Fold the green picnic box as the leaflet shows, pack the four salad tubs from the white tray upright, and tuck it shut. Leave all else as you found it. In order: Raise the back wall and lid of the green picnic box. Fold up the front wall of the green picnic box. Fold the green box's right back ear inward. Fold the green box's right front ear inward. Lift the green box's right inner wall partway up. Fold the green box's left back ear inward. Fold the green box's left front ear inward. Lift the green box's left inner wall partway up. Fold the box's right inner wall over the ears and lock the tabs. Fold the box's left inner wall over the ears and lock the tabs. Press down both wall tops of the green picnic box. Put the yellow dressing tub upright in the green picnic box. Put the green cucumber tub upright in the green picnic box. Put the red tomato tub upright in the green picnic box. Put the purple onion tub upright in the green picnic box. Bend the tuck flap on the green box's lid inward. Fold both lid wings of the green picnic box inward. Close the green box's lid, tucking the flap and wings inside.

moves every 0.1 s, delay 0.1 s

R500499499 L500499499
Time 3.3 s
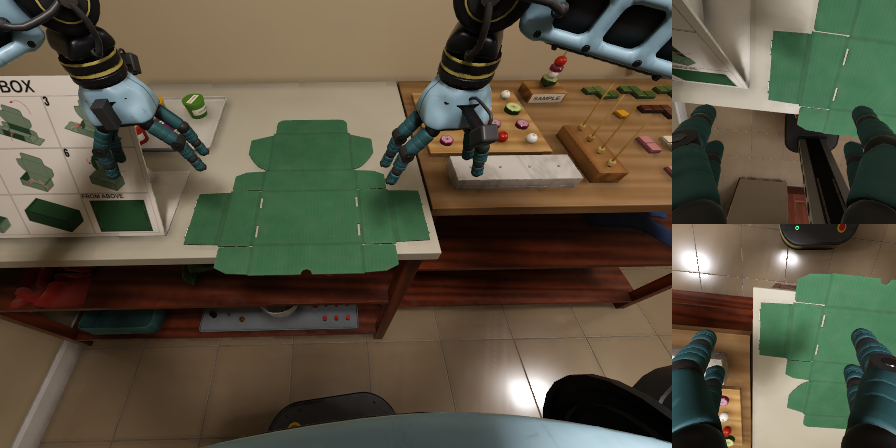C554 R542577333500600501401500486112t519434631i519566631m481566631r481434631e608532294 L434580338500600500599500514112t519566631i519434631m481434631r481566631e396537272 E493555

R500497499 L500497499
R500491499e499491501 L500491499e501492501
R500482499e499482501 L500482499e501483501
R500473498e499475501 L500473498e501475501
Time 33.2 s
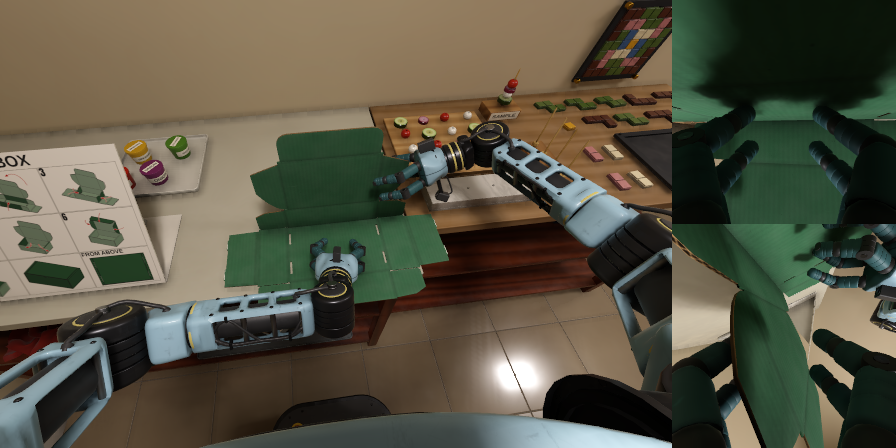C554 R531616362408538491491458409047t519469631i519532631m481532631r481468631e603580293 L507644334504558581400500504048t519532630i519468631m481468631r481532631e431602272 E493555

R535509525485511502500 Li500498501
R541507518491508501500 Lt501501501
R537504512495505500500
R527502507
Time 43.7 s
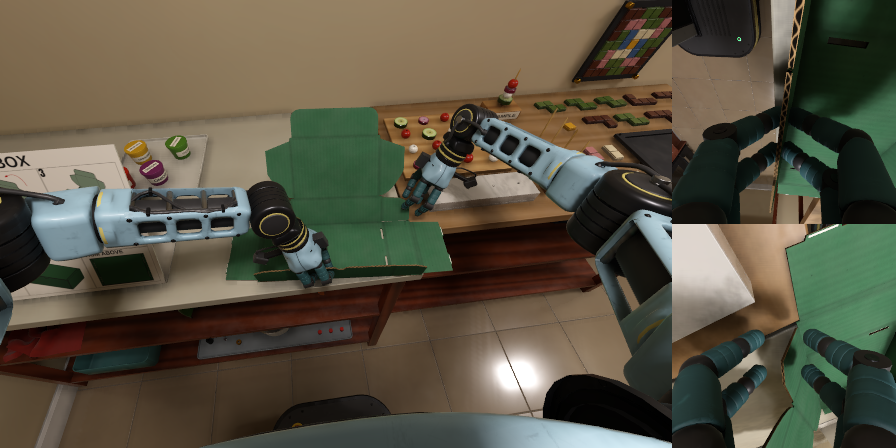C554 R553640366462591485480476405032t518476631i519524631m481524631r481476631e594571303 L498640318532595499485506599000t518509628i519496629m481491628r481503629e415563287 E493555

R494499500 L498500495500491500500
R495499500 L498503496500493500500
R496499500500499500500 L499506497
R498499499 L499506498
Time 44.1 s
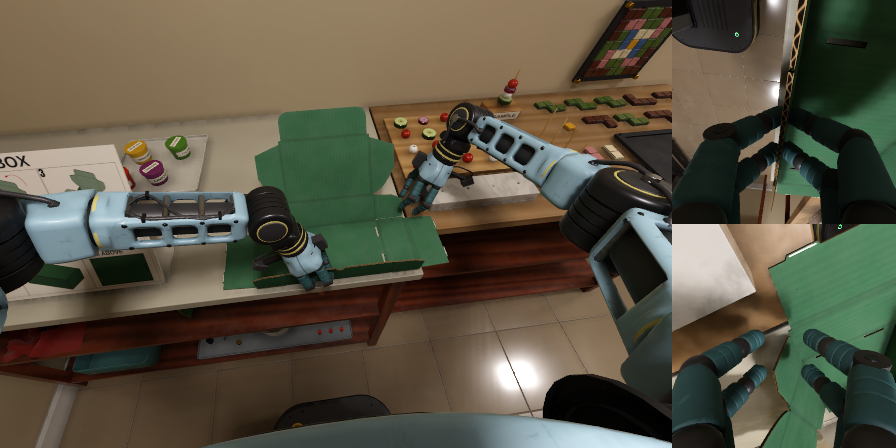C554 R552640367463591484481476405032t518476631i519524631m481524631r481476631e592571304 L498640317532595503476505597000t518509628i519496629m481491628r481504629e414563287 E493555

hold
L499506498499499501500
Lt501481489r500472481
hold
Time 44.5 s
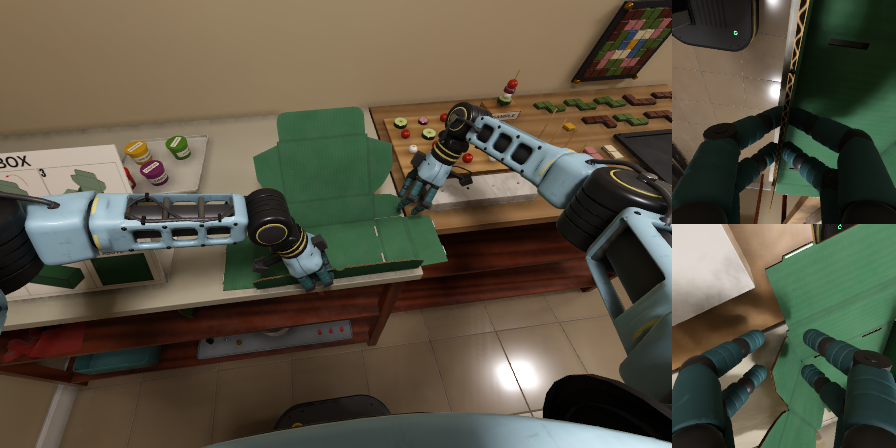C554 R551640367463591484482476405032t518476631i519524631m481524631r481476631e591571304 L498640317532595503474505597000t518509628i519496629m481490628r481503629e414563287 E493555

hold
R500504498 L499508499
R500508496500501500500 L500509500
R495509493500501502500 L500510500t500482490i500530477m500529481r500469476
R489507490500501503500
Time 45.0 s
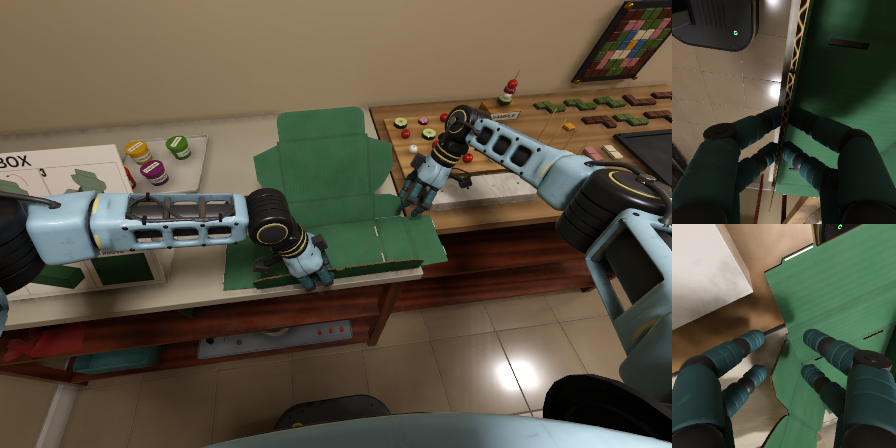C554 R551641367462591484482476405032t518476631i519524631m481524631r481476631e591571304 L498640317532595504475505597000t518509628i519496629m481490628r481503629e414563288 E493555

R488501482
R490496472500501502500
R486489464
R479484462
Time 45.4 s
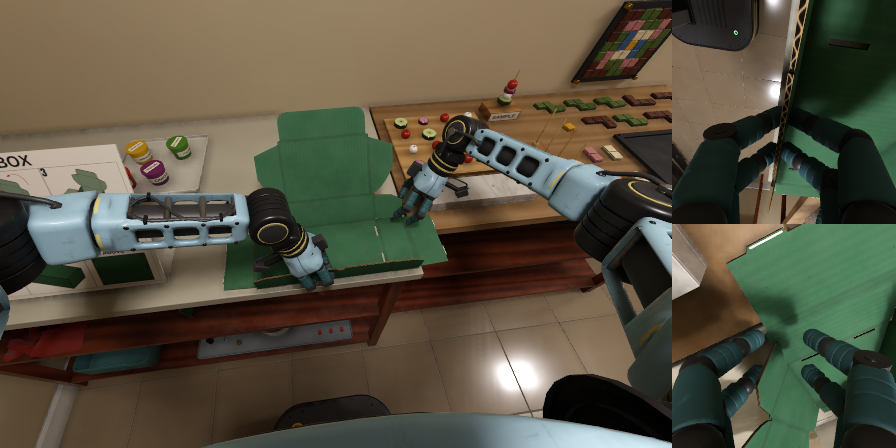C554 R548641360460590485481476405032t518476631i519524631m481524631r481475631e597572302 L498640318532595503474505596000t518509628i519496629m481490628r481503629e414563288 E493555

R466485470
R457490481r500502500
R452499494r500503499
R452506503
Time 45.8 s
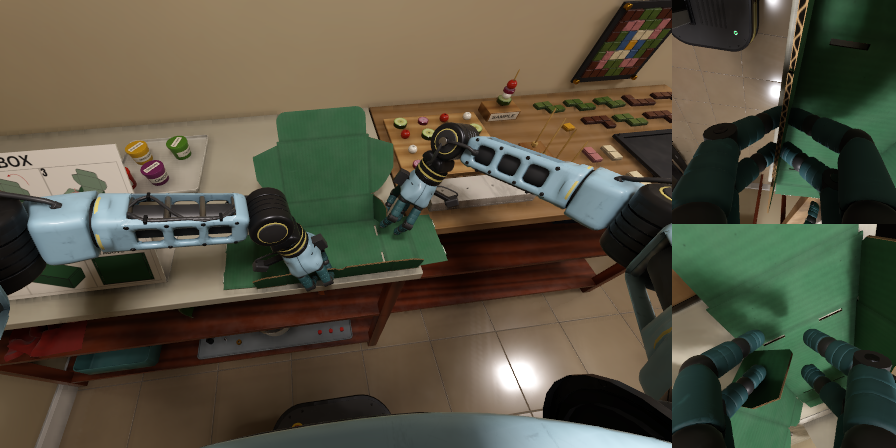C554 R537637351460590485481476405032t518476631i519524631m481524631r481475631e603571299 L498640318532595503474505596000t518509628i519496629m481490628r481503629e414563288 E493555

R462510507
R474511507
R486508505
hold
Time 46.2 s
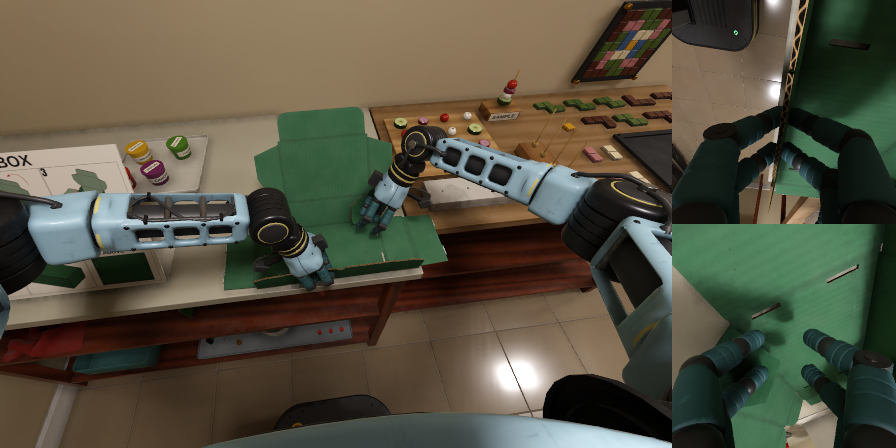C554 R525640353459590484481475405032t518476631i519524631m481524631r481477630e594573303 L498640318532595503474505596000t518509628i519496629m481490628r481503629e414563288 E493555

R500500500r500499501
R505496498
R515489495r500498501
R525484492
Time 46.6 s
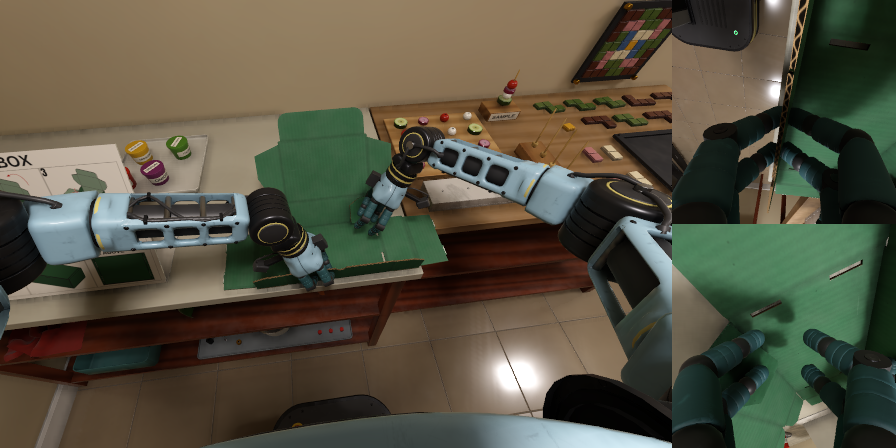C554 R525640353459590485481475405032t518476631i519524631m481524631r481477631e593574303 L498640318532595503474505596000t518509628i519496629m481490628r481503629e414563288 E493555

R541485489e533486485
R553490487r500498500
R563498484500500500500r500499500
R567504481502499500500
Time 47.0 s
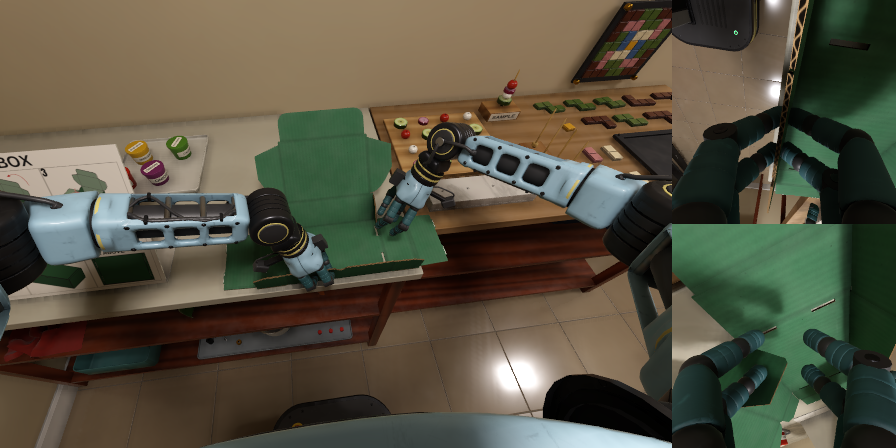C554 R538635349459590486481476405032t518476631i519524631m481524631r481475631e603570298 L498640318532595503474505596000t518509628i519496629m481490628r481503629e414563288 E493555

R563511474507499501500
R555516467511500502500
R543518463513500502500
R533517462513500502500
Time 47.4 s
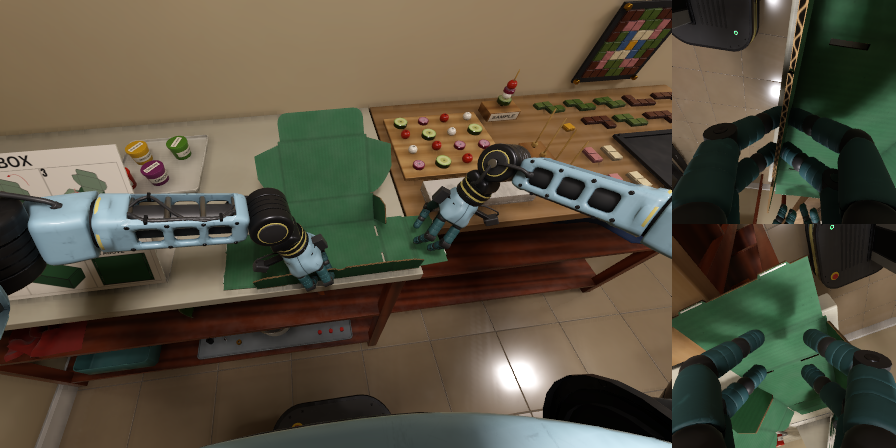C554 R559639341458591494481485403032t518476631i519524631m481524631r481475631e618567285 L498640318532595503474505596000t518509628i519496629m481490628r481503629e414563288 E493555

R519513463509500501500
R505509464505500501500
R489505473
R478503486
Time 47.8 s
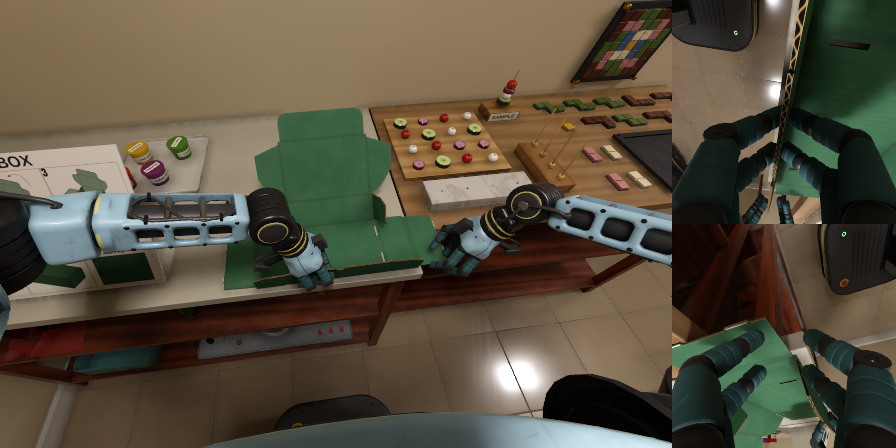C554 R565643329457590504482495402032t518476631i519524631m481524631r481475631e627562271 L498640318532595503474505596000t518509628i519496629m481490628r481503629e414563288 E493555

R474501504
R475499518
R473496530
R469494534
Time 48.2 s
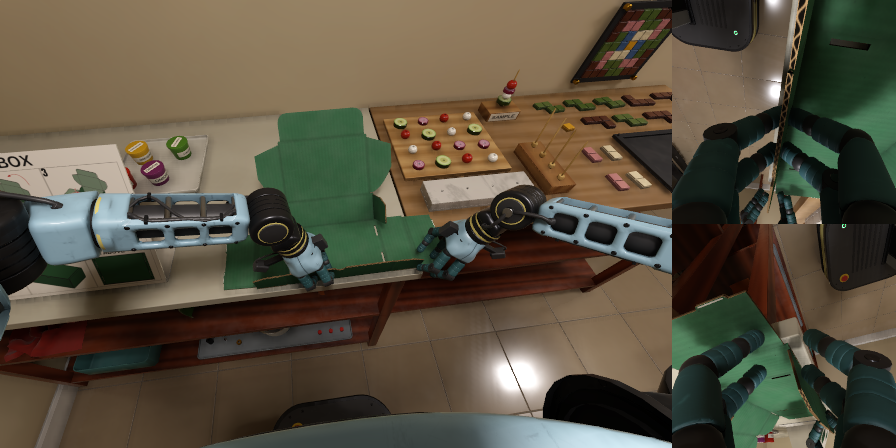C554 R557644330456590503482495402032t518476631i519524631m481524631r481475631e626564273 L498640318532595503474505596000t518509628i519496629m481490628r481503629e414563288 E493555

R461494529500498499500
R455495520499495499500
R454498508498490499500e473511532
R456500500498485499500
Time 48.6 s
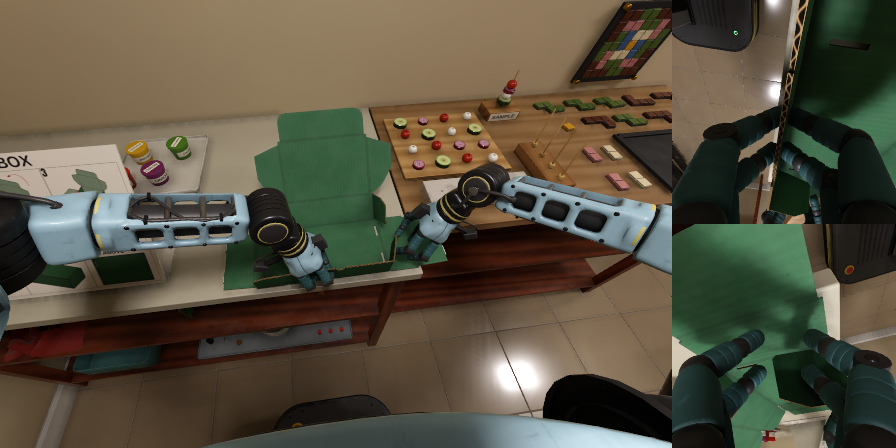C554 R544642338457590500485494401032t518476631i519524631m481524631r481475631e618569284 L498640318532595503474505596000t518509628i519496629m481490628r481502629e414563288 E493555

R463502492498483499500
R470502488498484500500
R480503488498488500500
R488502491m500501500
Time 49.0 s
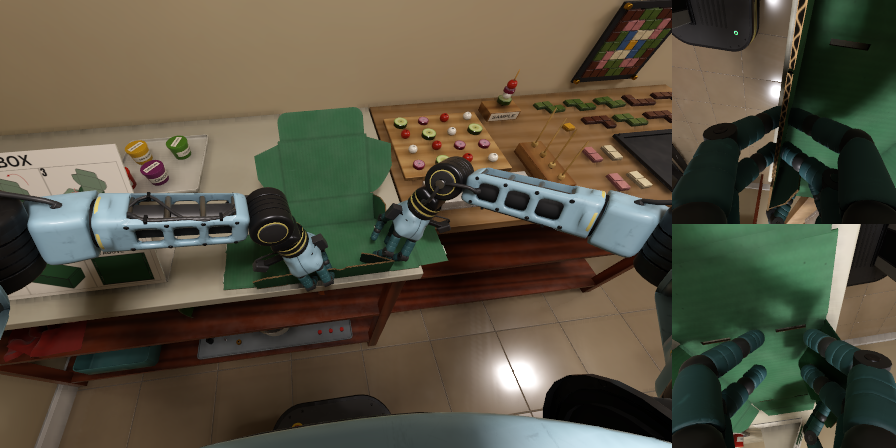C554 R532642336458590490504491400032t518476631i519524631m481524631r481475631e610572292 L498640318532595503474505596000t518509628i519496629m481490628r481502629e414563288 E493555

R494502495499497500500
R498501498
R503500502500502500500
R508499507501506500500
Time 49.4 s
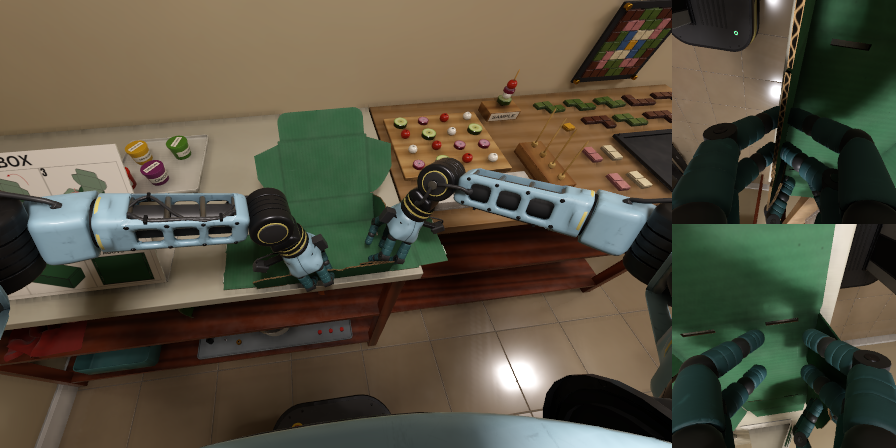C554 R530643334459590487508490401032t518476631i519524631m481524631r481475631e608573293 L498640318532595503474505596000t518509627i519496629m481489628r481502628e414563288 E493555

R518497512502512500500m500502500
R528496516503516500500
R539496514503516500500
R548495510503513501500
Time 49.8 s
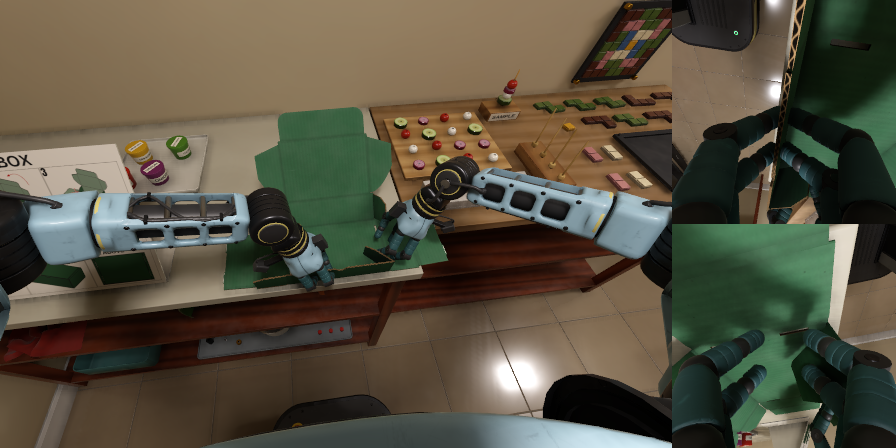C554 R536641338458590495495492400032t518476631i519524631m481525631r481475631e611571291 L498640318532595503474505596000t518509627i519496629m481489628r481502629e414563288 E493555

R553494507501511501500m500499500
R553493505499510501500m500499500
R543494503493513501500
R532495501487518502500 L499509500
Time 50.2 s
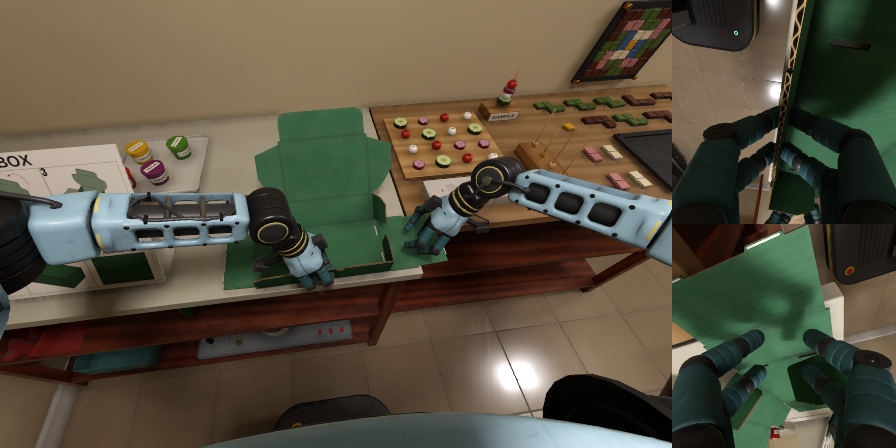C554 R553639341456590502481493402032t518476631i519524631m481525631r481475631e619567283 L498640318532595503474505596000t518509627i519496629m481490628r481502629e414563288 E493555

R522495500481526504500
R517495500476532505500
R515495499473536506500
R514495499471538506500
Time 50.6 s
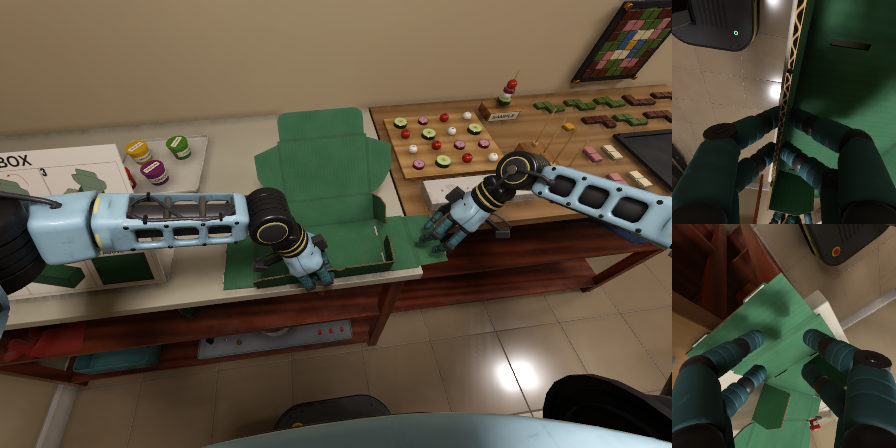C554 R561638341452587496454471416032t518476631i519524631m481524631r481475631e622565279 L498640318532595503474505596000t518509627i519496629m481490628r481502629e414563288 E493555

R514496499471538506500
R514496499471537506500
R512496499474533506500
R511496499478528505500
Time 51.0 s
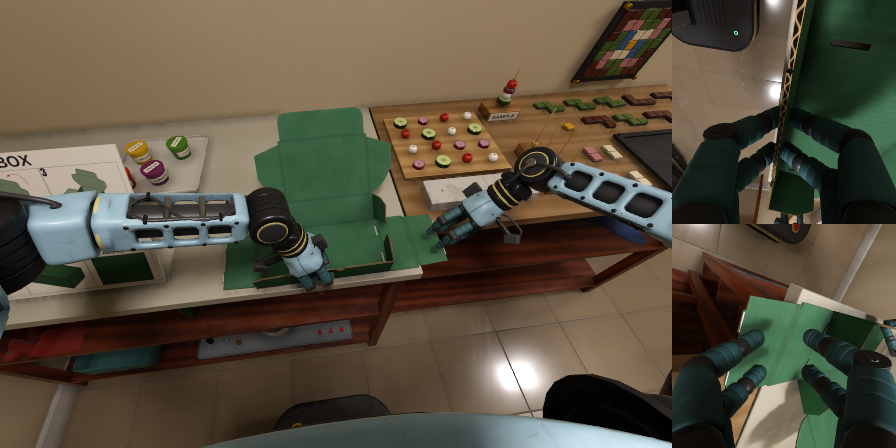C554 R566636340442581491428444458032t518476631i519524631m481524631r481475631e622565278 L498640318532595503474505596000t518509627i519496629m481490628r481502629e414563288 E493555

R508497499484521504500
R505498499490514502500
R502499499495507501500
hold
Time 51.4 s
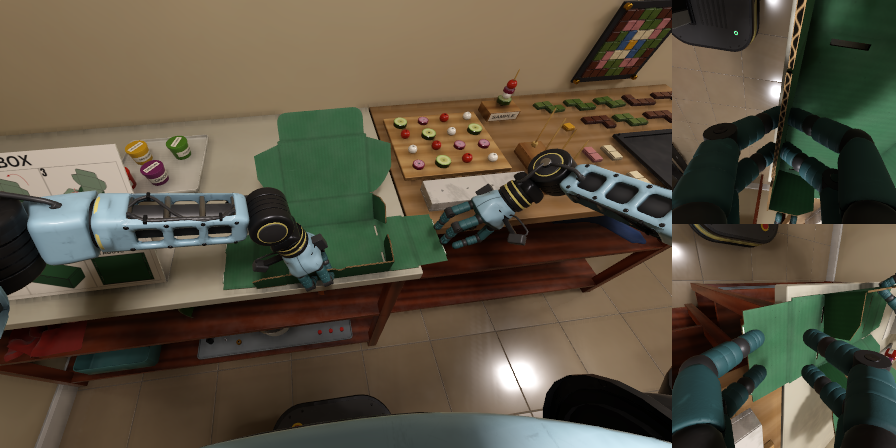C554 R569635340437577491424436487032t518476631i519524631m481524631r481475631e623565277 L498640318532595503474505596000t518509627i519496629m481490628r481502629e414563288 E493555

R500500500499501500500
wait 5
R499500501
hold
hold
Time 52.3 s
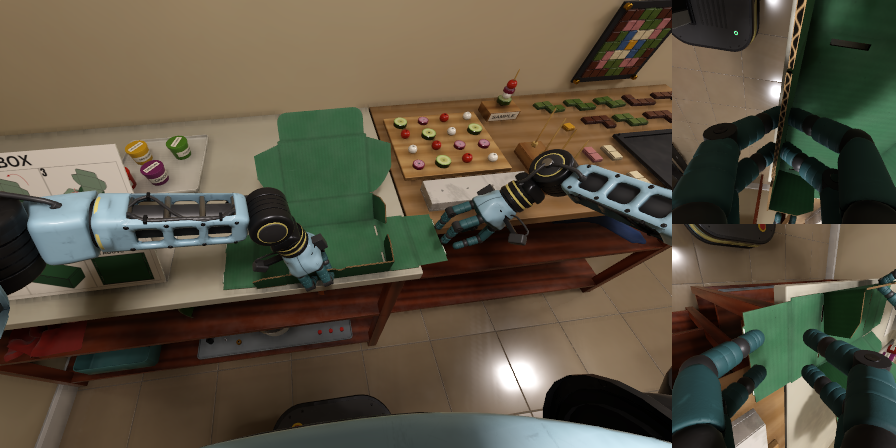C554 R569635340436577491424436489032t518476631i519524631m481524631r481475631e623565277 L498640318532595503474505596000t518509627i519496629m481490628r481502629e414563288 E493555

hold
R501505500500500502500t500494500i500506500m500505500r500495500 L499505500500500499500
R502510500500500504500t500492500i500508500m500508500r500493500 L498501499500500497500
R503516500499500507500 L497496499500500495500
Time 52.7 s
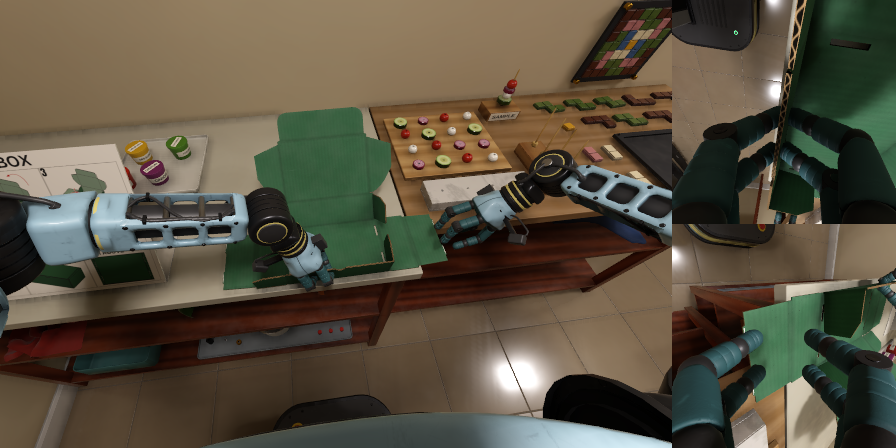C554 R569636340436576491425435489037t518473631i519527631m481526631r481473631e623565277 L498640318532595503474505596000t518509627i519496629m481490628r481502629e414563288 E493555

R502518499499499508500 L496492498501500494500
R494514497499499507500 L496489498501500494500
R485508495499500505500 L496489497501500494500
R477502495500500503500r500499500e496502505 L497492497
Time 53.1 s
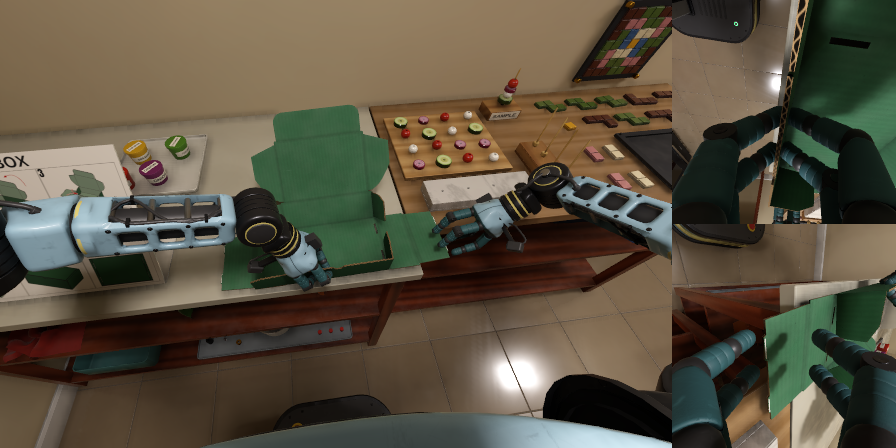C554 R569641339429570489431429489047t518468631i519532631m481532631r481469631e622568277 L497638317538593504475506597000t518509628i519496629m481490628r481503629e410563284 E493555

R475499495 L498496498
R478490496 L500500499
R481481496500500498500 L500502499500499500500
R479473496501500495500 L501506499500499502500
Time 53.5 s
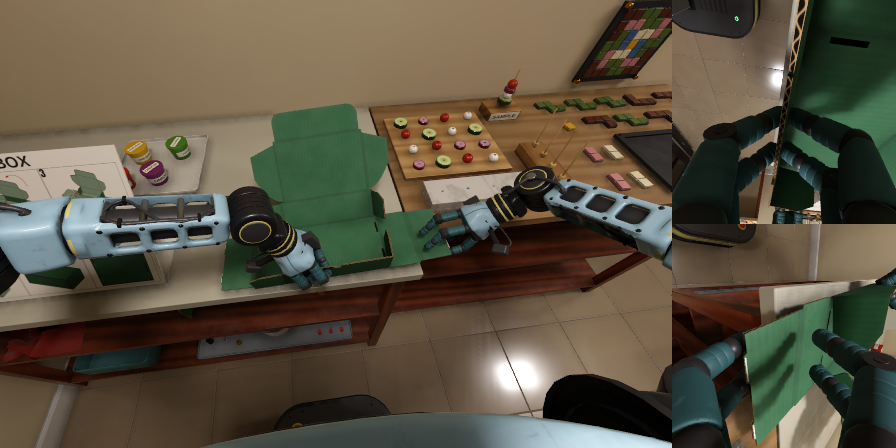C554 R562640338428569489432427489048t518468631i519532631m481532631r481468631e621569278 L497637317540592504475506597000t518509628i519496629m481490628r481503629e408563283 E493555

R473469495501500491500 L502510499499500504500
R466473493502500486500 L502514500499500506500
R463479493502500481500 L502514501499500507500
R462485493503500477500 L502512500
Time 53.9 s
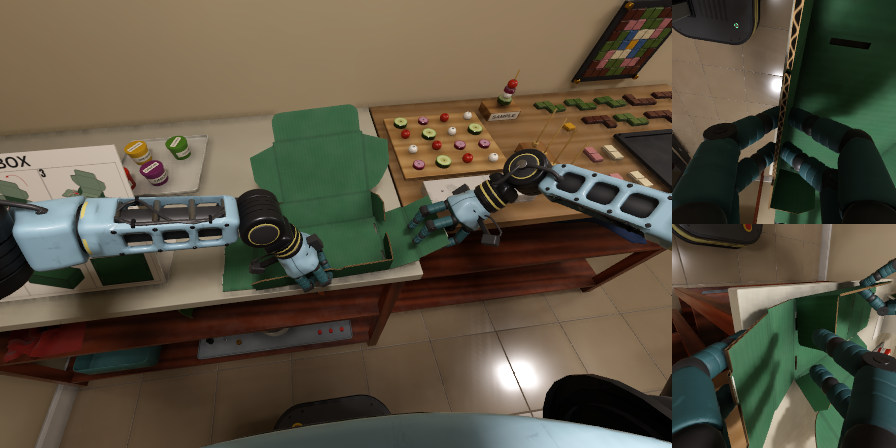C554 R553631336437577490424436489049t518467631i519532631m481532631r481467631e622565278 L497640317535594504474506596000t518509628i519496629m481490628r481503629e411564285 E493555

R463489494504500475500 L501509500499500503500
R464493495504500473500t500502500
R466495497504500473500r500502499
R467496497504500472500t501502499
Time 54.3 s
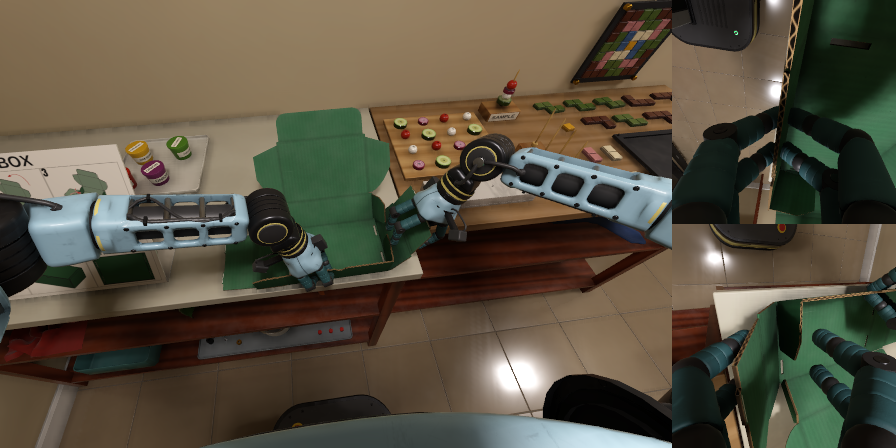C554 R541628335462592494409461486049t518467631i519532631m481532631r481467631e618563286 L498641318532595503474505596000t518508627i519496629m481490628r481502629e414564288 E493555

R468497497505500472500
R469499497505499474500r500501500e453496540 L500509500
R472500497504500477500 Le503500502
R478501497503500482500t500502500
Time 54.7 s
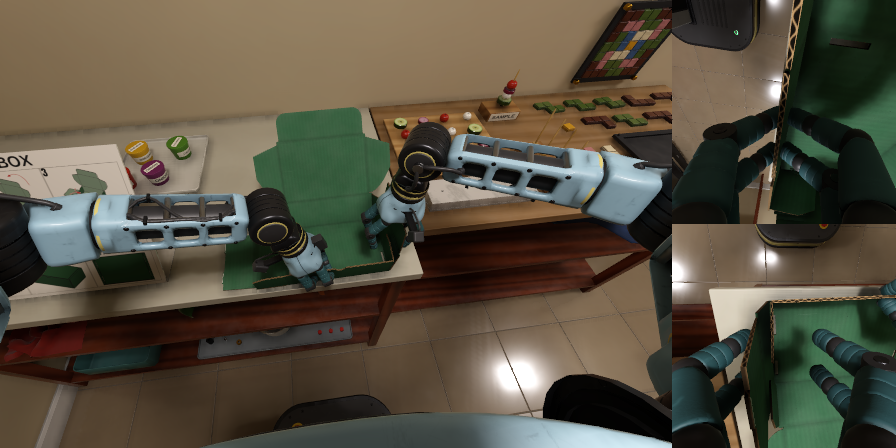C554 R531627334492600499402492485048t519468631i519532631m481532631r481468631e605563299 L498640318532595503474506596000t518508627i519496629m481490628r481502629e414564288 E493555

R484501498502500487500
R491501499501500492500t499502500
Rt499502500
Rr500502500
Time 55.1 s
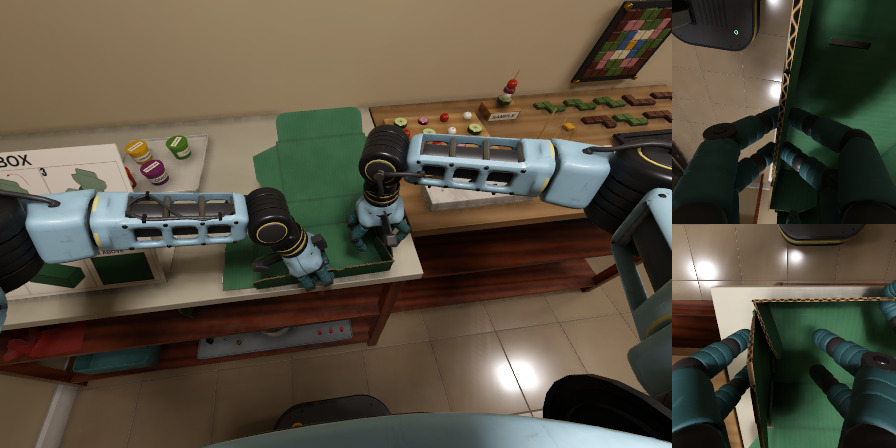C554 R527627333506600501401507485049t519467631i519532631m481532631r481467631e594562306 L498640318532595503474506596000t518508627i519496629m481490628r481502629e414563288 E493555

hold
Rt500503500
hold
R502499500500500502500r500503500
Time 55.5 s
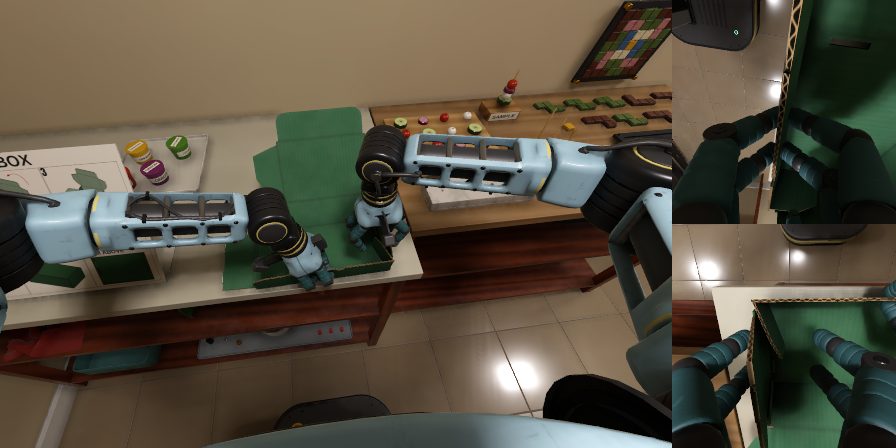C554 R527627333507600502401507485049t518467631i519532631m481532631r481467631e593562307 L498640318532595503474505596000t518508627i519496629m481490628r481502629e414563288 E493555

R506498501499499504500t500504500
R515496503498499507500
R526494506497499511500
R532494504498501513500r500499500
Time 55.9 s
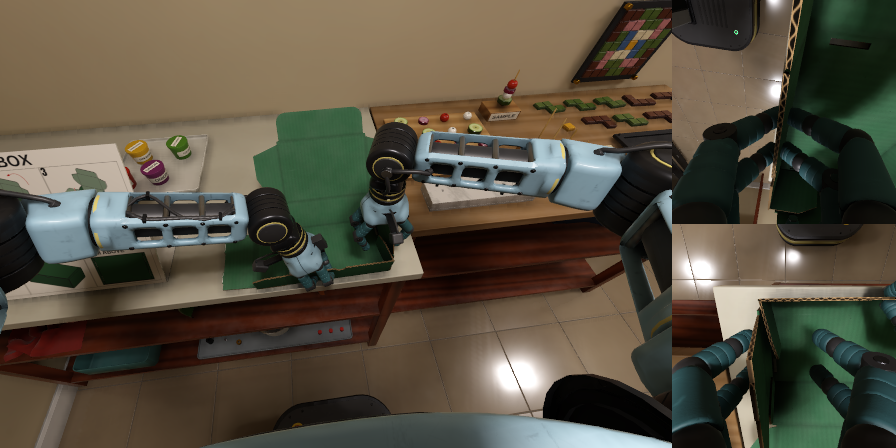C554 R529626334502600501401502484046t519469631i519532631m481532631r481469631e597561305 L498640318532595503474506596000t518508627i519496629m481490628r481502629e414563288 E493555

R531494498498502511500t500501500r500499500
R526495485499506508500t500500499
R519495470499510505500r500499500
R514496461499512504500t500499500
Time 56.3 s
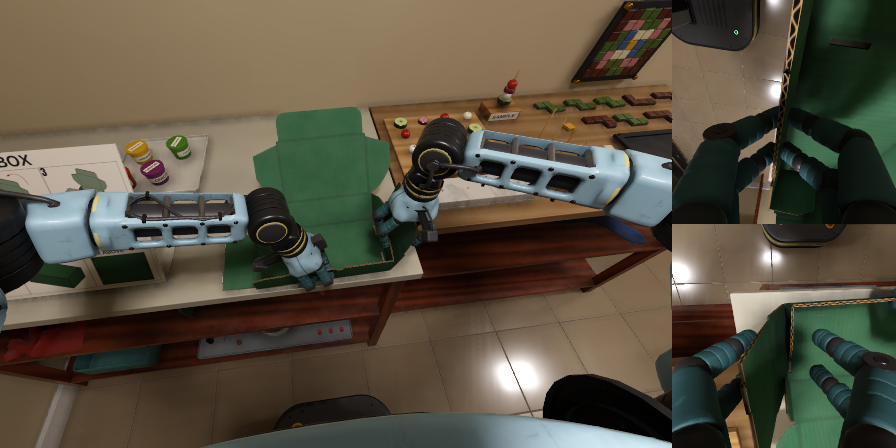C554 R539624332490599500401490488046t519470631i519532631m481532631r481469631e609561296 L498640318532595503474506596000t518508627i519496629m481490628r481502629e414563288 E493555

R511496460499511503500t500498500
R506497467500505502500
R501499477501496502500t500499500
R495501488503485502500
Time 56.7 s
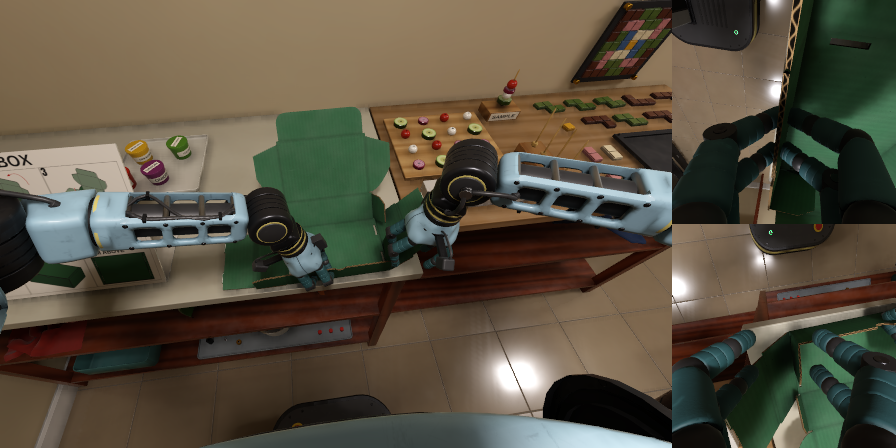C554 R542623319486599501401486498047t519468631i519532631m481532631r481468631e618560288 L498640318532595503474505596000t518508627i519496629m481490628r481502629e414563288 E493555

R490503497504474503500
R485504502506464504500e496500506
R483504504507458505500e494500508
R482504505508454506500e494500508
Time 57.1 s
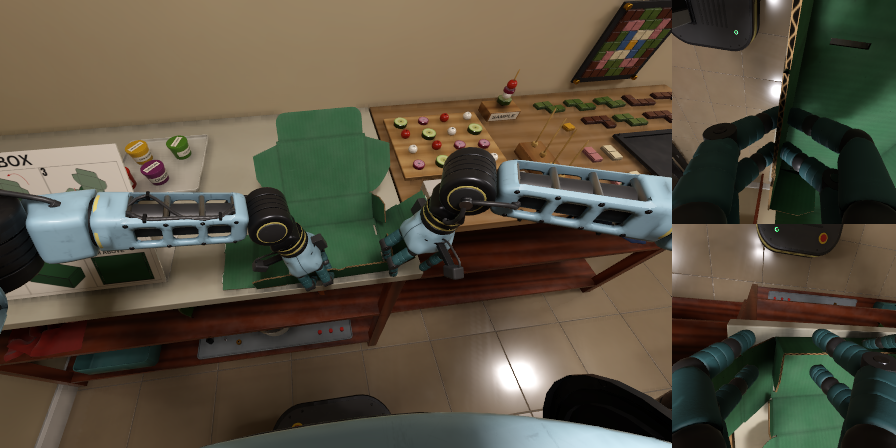C554 R539624318482598502407483467048t519468631i519532631m481532631r481468631e618560287 L498640318532595503474505596000t518508627i519496629m481490628r481502629e414563288 E493555

R482504505509453506500
R482504506509452506500
R482504506509452506500
R482504506509452506500
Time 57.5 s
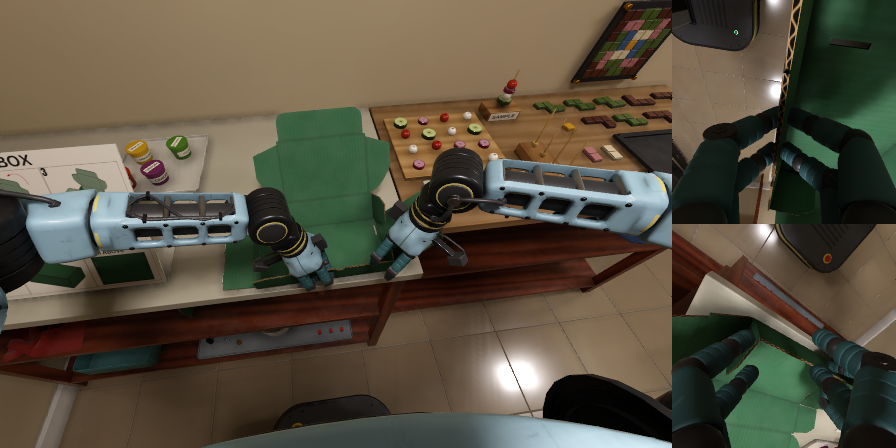C554 R532625319475597499440484422048t519468631i519532631m481532631r481468631e616560290 L498640318532595503474505596000t518508627i519496629m481490628r481502629e414563288 E493555

R482504505509453506500
R483504505508456505500
R484504505508461504500
R487503504506469504500
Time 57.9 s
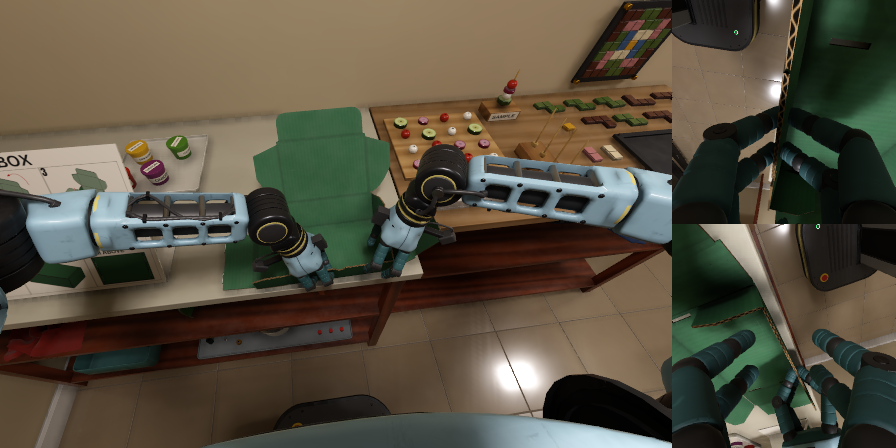C554 R526626321471596494490490401048t519468631i519532631m481532631r481468631e612562294 L498640318532595503474505596000t518508627i519496629m481490628r481502629e414563288 E493555

R491502503504479503500
R495501502503487502500
hold
hold
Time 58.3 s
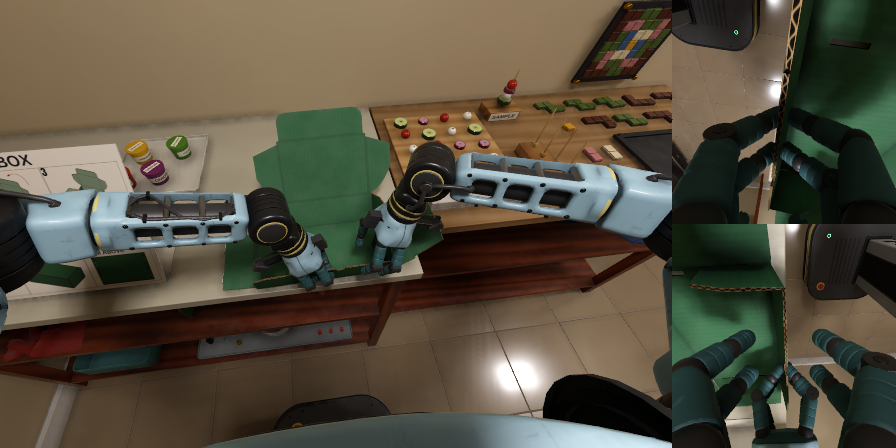C554 R523627322470595491515496401048t519468631i519532631m481532631r481468631e609564296 L498640318532595503474506596000t518508627i519496629m481490628r481502629e414563288 E493555

R500500500500500500500
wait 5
R501501501
hold
hold
R500500500
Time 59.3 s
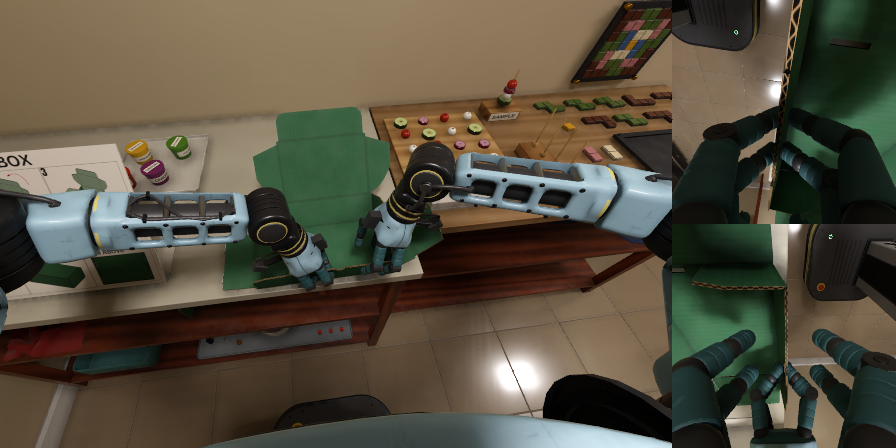C554 R523627322470595491516496401048t519468631i519532631m481532631r481468631e609564296 L498640318532595503474506596000t518508627i519496629m481490628r481502629e414563288 E493555

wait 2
R498505499502500500500t500505500i500495500m500495500r500505500
R496510497503500500500e499500501
R493518496503500501500t500505500i500495500m500495500r500505500
R492523497503500501500t500505500i500495500m500495500r500505500
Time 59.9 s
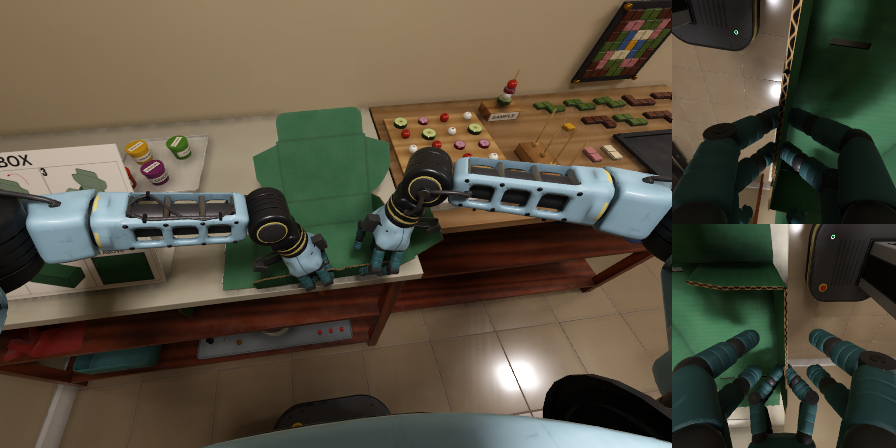C554 R522629321470595493516498401040t519472631i519528631m481529631r481471631e608564296 L498640318532595503474506596000t518508627i519496629m481490628r481502629e414563288 E493555

R492526498t500504500i500495500m500495500r500505500
R492524499t500505500i500495500m500495500r500505500
R494518499t500504500i500495500m500495500r500505500
R497511499t500504500i500495500m500495500r500505500
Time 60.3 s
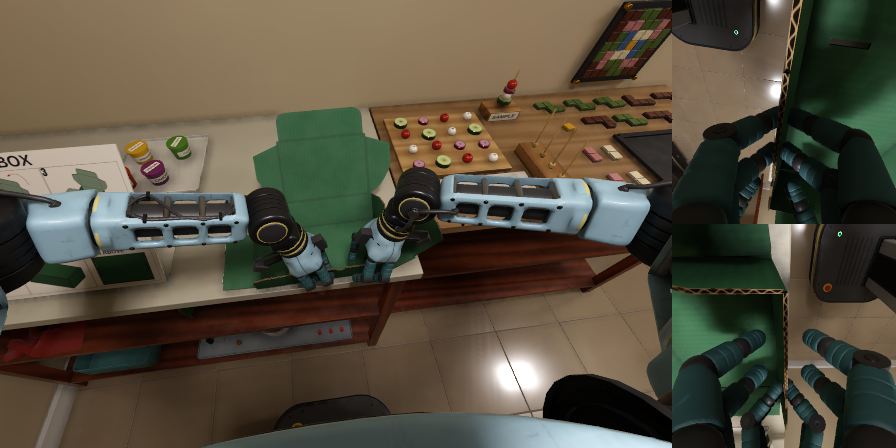C554 R520637321469595495516500401029t519478631i519523631m481523631r481477631e606567297 L498640318532595503474506596000t518508627i519496629m481490628r481502629e414563288 E493555

Rt500504500i500495500m500495500r500505500
Rt500504500i500495500m500495500r500505500
Rt500504500i500495500m500495500r500505500
Rt500504500i500495500m500495500r500505500
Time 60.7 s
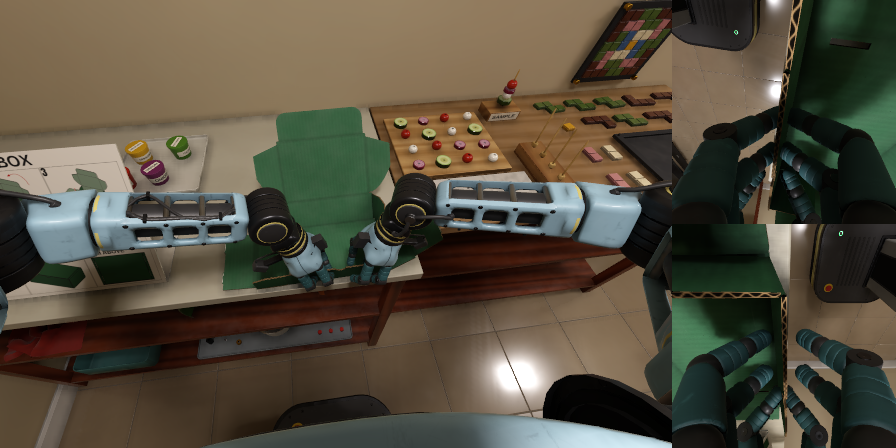C554 R519639320469595495516500401019t519483631i519517631m481518631r481482631e605568298 L498640318532595503474506596000t518508627i519496629m481490628r481502629e414563288 E493555

Rt500504500i500495500m500495500r500505500
Rt500504500i500495500m500495500r500505500
Rt500504500i500495500m500495500r500505500
Rt500500501i500495500m500495500r500505500
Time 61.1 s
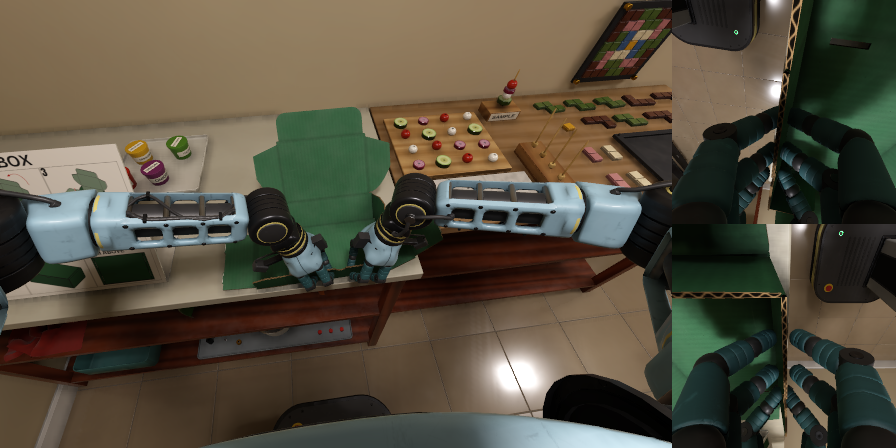C554 R519639320469595495516500401009t518487631i519512631m481512631r481488631e605568298 L498640318532595503474506596000t518508627i519496629m481490628r481502629e414563288 E493555

Rt500499500i500495500m500495500r500505500
R500500500i500495500m500495500r500501500
Rt500502499i500498499m500499499r500503499
Rt500512495i500486492m500486492r500517491
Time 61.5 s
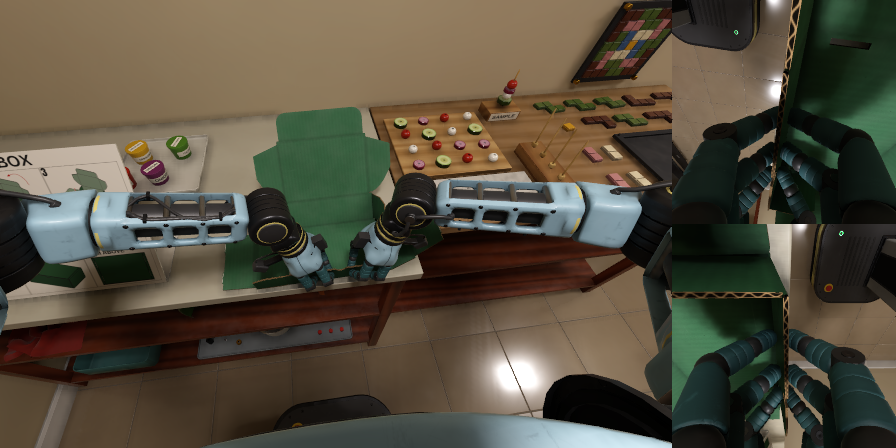C554 R519639321469595495516500401004t518486631i519506631m481507631r481490632e605568298 L498640318532595503474506596000t518508627i519496629m481490628r481502629e414563288 E493555

R500501500t500521490i500474483m500474483r500530482 L500508500t500491496i500517490m500516492r500483490
R500502500499500500500t500525486i500468475m500466475r500536473 L499506500t500501500i500501500m500501500r500501500
R500503499497500499500t500523487i500469476r500535474 L499504500t500502500i500498500m500498500r500502500
R500505499496501499500m500467475r500534475 L498501500t500504500i500496500m500497500r500504500
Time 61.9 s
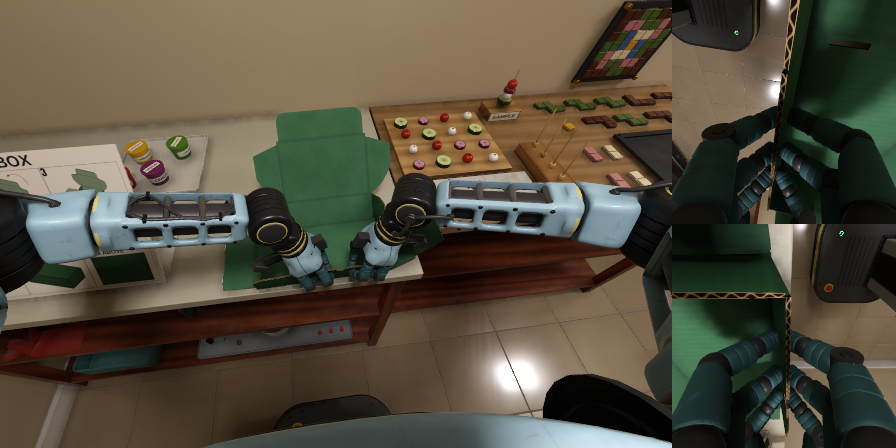C554 R519639320469595495516500401000t518491630i519504629m481506630r481493630e605568297 L498640318532595503474506596000t518509627i519494630m481488629r481503629e414563288 E493555

R500507499496501499500 L497497499t500512502i500484500m500489501r500518501
R501508498496500499500r500533476 L497492499t501516503i500481501m500486502r500522502
L495485499t501510503i500486501m500490502r500517502
R501508498 L492475499m500497501r500508501
